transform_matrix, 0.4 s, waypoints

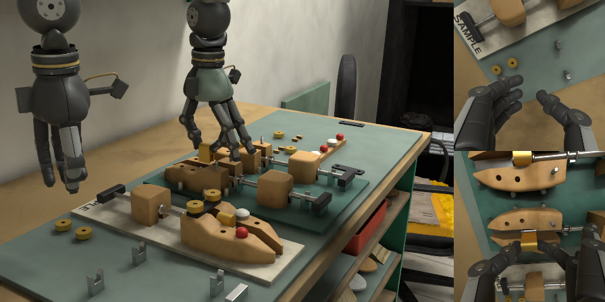R 579 37 1001, 1 2 -100, -100 -1 -1, 18, tips 0 -19 145, 23 85 142, 0 17 146, -23 79 144. L 596 351 1038, 0 0 -100, -88 47 0, 20, tips 0 19 145, 23 -18 147, 0 -18 147, -23 -18 147. Base. Camera 52 790 1320, 51 -79 -34, -84 -54 1
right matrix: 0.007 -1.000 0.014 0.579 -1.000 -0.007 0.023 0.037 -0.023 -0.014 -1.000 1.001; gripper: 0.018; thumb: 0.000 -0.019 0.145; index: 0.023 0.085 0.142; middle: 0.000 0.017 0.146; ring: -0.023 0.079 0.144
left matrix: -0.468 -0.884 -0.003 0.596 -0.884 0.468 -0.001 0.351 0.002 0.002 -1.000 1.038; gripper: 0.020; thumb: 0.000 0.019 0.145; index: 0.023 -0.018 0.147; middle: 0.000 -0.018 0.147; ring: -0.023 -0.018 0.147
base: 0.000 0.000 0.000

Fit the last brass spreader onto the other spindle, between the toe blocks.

right matrix: 0.006 -1.000 0.013 0.579 -1.000 -0.006 0.023 0.037 -0.023 -0.013 -1.000 0.999; gripper: 0.004; thumb: 0.000 -0.005 0.140; index: 0.023 0.089 0.140; middle: 0.000 0.000 0.140; ring: -0.023 0.079 0.145
left matrix: -0.471 -0.882 -0.001 0.597 -0.882 0.471 0.001 0.351 -0.001 0.001 -1.000 1.038; gripper: 0.019; middle: 0.000 -0.017 0.147
